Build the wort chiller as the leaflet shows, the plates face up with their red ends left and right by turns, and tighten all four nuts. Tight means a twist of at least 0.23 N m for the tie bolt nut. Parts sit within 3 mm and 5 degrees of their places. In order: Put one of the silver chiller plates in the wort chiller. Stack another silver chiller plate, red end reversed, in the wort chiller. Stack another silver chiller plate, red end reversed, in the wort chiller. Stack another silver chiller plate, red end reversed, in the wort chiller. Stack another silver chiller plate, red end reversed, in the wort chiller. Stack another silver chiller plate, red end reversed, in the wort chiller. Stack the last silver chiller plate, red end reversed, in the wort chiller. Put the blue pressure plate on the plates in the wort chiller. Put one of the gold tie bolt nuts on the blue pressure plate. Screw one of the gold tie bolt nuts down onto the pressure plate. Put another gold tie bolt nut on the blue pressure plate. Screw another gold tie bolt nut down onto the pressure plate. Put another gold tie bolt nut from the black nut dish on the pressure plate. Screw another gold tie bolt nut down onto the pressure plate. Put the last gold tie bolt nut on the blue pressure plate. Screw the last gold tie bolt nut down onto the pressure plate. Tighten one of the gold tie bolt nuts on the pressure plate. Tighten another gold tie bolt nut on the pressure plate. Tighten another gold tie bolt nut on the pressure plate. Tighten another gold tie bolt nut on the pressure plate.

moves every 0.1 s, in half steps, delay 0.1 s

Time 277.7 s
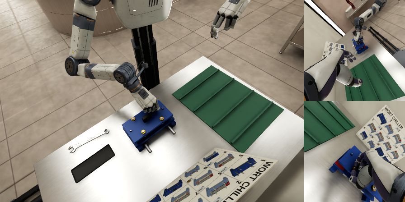C555 R480667352500600501569501428004t518533606i519560608m507544567r490540559l479540554e388635402 L560601400500600500578500563070t515495625i524411625m506411625r490460566l478460559e616565485

R500498500498530499500t500504498m500500497r500501498l500501498
Rt500503498i500494496m500501498
Rt500503499i500494497m500501498r499501499l500501499
Rt500502499
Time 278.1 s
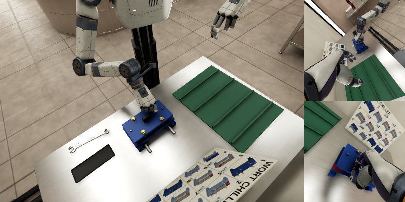C555 R480667352500600500552500415005t518533606i518560608m507544563r490541557l478541551e394641407 L560601400500600500578500563070t515495625i524411625m506411625r490460566l478460559e616565485

R499498497500498500500t500501499i501497498
R499498497500492500500t500501500i501500500m500499501r501499500l500499500
R501498498500464500500t500498500i500502500
R503500499499422502500t500496500i500504500
